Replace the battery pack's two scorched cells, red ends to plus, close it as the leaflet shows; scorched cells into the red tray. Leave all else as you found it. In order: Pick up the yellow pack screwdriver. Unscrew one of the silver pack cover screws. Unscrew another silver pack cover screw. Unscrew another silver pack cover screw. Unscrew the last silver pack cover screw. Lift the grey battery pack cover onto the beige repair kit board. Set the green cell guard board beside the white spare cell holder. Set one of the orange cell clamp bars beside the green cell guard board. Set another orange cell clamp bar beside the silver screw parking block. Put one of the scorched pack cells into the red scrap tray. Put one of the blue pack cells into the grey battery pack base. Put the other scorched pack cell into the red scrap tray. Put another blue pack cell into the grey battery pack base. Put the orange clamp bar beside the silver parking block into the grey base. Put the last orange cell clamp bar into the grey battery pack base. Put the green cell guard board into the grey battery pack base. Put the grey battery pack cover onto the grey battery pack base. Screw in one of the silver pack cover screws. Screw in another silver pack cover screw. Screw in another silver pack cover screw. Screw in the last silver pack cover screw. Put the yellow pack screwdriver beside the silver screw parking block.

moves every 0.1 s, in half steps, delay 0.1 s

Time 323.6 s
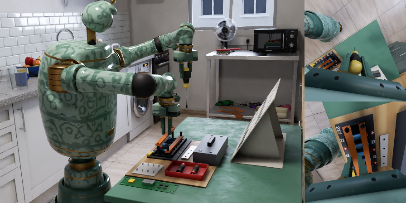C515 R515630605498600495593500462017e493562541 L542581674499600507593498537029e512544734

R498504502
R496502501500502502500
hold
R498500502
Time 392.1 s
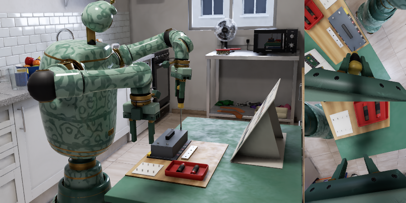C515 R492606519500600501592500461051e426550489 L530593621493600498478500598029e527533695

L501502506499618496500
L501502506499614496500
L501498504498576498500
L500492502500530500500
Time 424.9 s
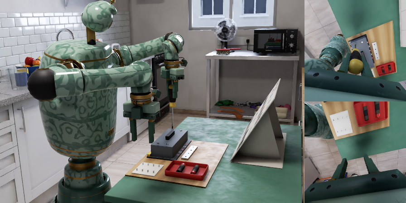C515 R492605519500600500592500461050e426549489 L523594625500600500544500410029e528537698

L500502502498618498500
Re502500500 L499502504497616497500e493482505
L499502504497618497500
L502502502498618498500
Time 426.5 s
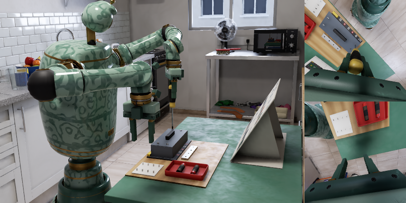C515 R492605519500600500592500461050e426549489 L523594626498600499496501600029e524528698

L498502500497616497500
L498500500499598496500
L498496500498554498500
L500490500
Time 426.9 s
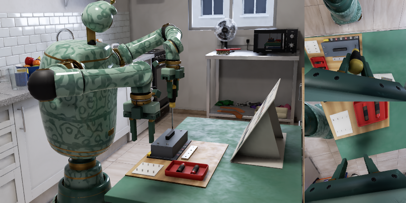C515 R492605519500600500592500461050e426549489 L523594626498600500572501570029e524526698

L500490500500470500500
L500494500502420502500
L500498502503392503500e500500502
L500500502502386502500
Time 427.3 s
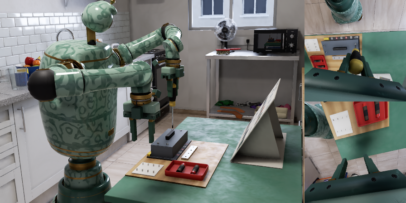C515 R492605519500600500592500461050e426549489 L523593625498600500555501583029e524526698

L500500502502384502500
L499498504502384502500
L500498502502384502500
L498498502502384502500
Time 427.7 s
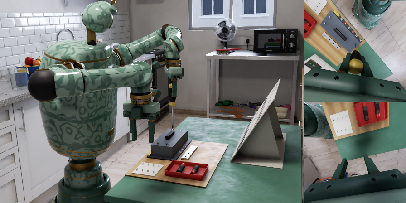C515 R492605519500600500592500461050e426549489 L523593626499600499471500596029e524527699

L498498502502384502500
L498500502502384502500
L498500502502382502500
L498498502502382502500
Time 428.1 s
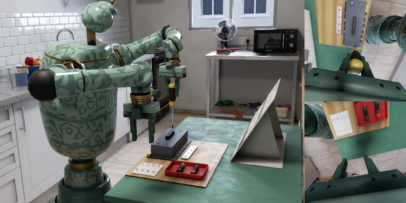C515 R492605519500600500592500461050e426549489 L523593626500600499407500538029e525529700

L498498502502384502500
L498500500502384502500
L498500500502384502500e503506497
L498498500503384503500
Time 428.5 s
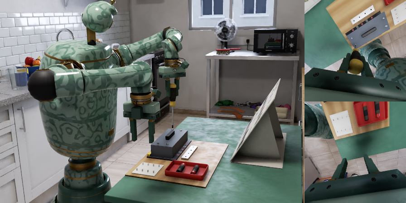C515 R492605519500600500592500461050e426549489 L523593626500600499413500451029e526531700

L498498500503382503500
L498500498502384502500
L498500498502384502500
L498498498502384502500
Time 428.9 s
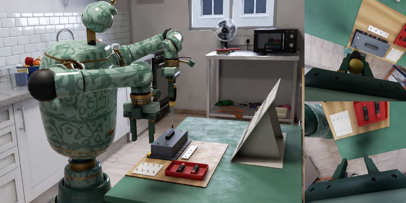C515 R492605519500600500592500461050e426549489 L523593626500600500483500402029e527533699

L498498500502384502500
L498498498502384502500
L498500500502414502500
L500500500502462500500
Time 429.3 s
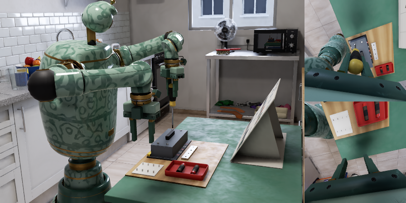C515 R492605519500600500592500461050e426549489 L523593625500600500566500424029e528536698

hold
L498498500500498500500
hold
hold
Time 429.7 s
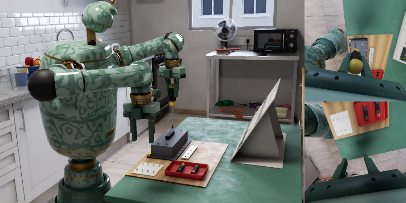C515 R492605519500600500592500461050e426549489 L523593625500600501578501437029e528537698

L498502502
L498506502
L500510502500504500500
L500506502500540500500
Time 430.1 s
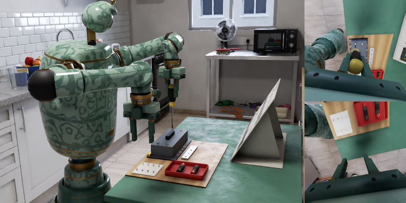C515 R492605519500600500592500461050e426549489 L522593625500600501578500437029e528537698

L500502502498586498500e495484503
L500504502498610498500
L500504502498618498500
L500502502498618498500
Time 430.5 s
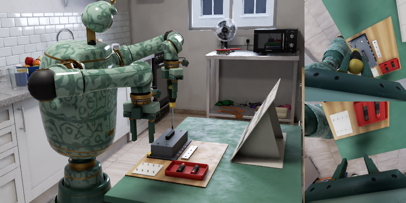C515 R492605519500600500592500461050e426549489 L523594625500600500535500406029e527535698

L499502504497618497500
L499502504497618497500
L502502502498618498500
L502502502498618498500e494484499
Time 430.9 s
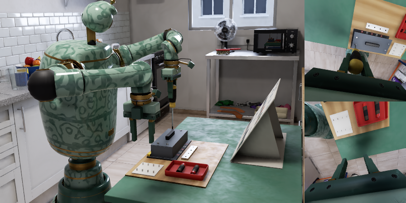C515 R492605519500600500592500461050e426549489 L523594626500600499449499414029e526533699

L502502502498618498500
L502502502498618498500
L502502502498616498500
L500502500498618498500
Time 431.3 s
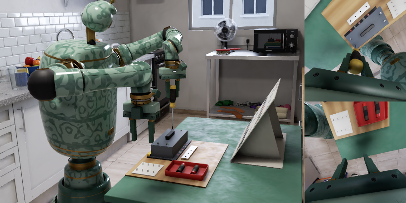C515 R492605519500600500592500461050e426549489 L523594626499600499401499487029e525530700

L500502500499618496500
L500502500499616496500
L502502500498616498500
L502502500498618498500
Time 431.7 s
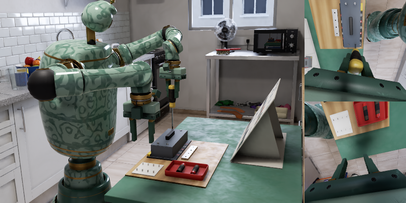C515 R492605519500600500592500461050e426549489 L523594626499600499427500568029e525529699

L500502498498618498500e496486491
L498502498499618496500
L498502500499618496500
L498502500497616497500
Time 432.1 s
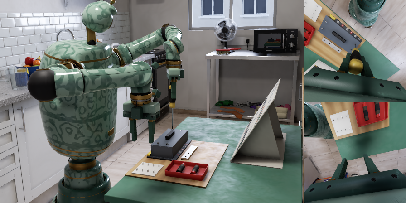C515 R492605519500600500592500461050e426549489 L523594626498600500508501600029e524527698

L498502500497614497500
L498498500498578498500
L500494500500530498500
L500490500500494500500
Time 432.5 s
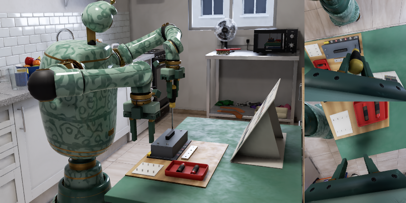C515 R492605519500600500592500461050e426549489 L523594626498600500575501566029e524526698

L500492502500446500500
L500496502502404502500
L500498502502386502500
L500498500502384502500
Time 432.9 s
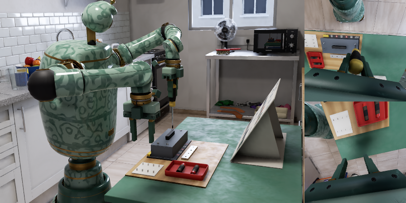C515 R492605519500600500592500461050e426549489 L523593626498600500546501589029e524526698

L500498502502384502500e499500504
L500500502502384502500
L498500502502384502500
L498498502501384504500
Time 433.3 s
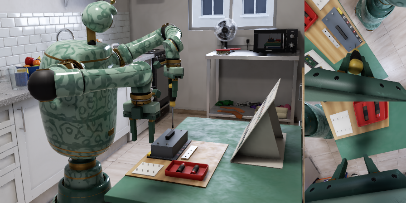C515 R492605519500600500592500461050e426549489 L523593626499600499460500592029e524527699

L500498502502384502500
L500498502502384502500
L498500502502384502500
L498500502503382503500
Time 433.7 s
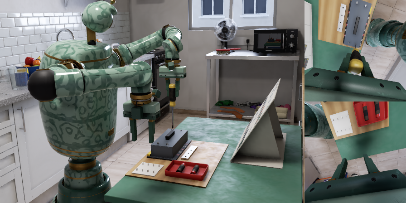C515 R492605519500600500592500461050e426549489 L523593626499600499404500527029e525528700

L496498501503382503500
L496498499502384502500
L498500500502384502500
L498500500502384502500
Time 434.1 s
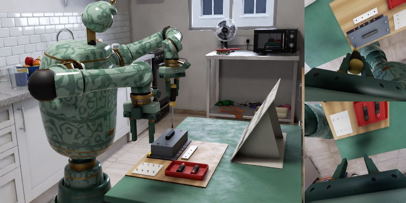C515 R492605519500600500592500461050e426549489 L523593626500600499418500442029e525530699

L498498498502384502500
L498498498503384503500e503504495
L498498500503384503500
L498500500503382503500
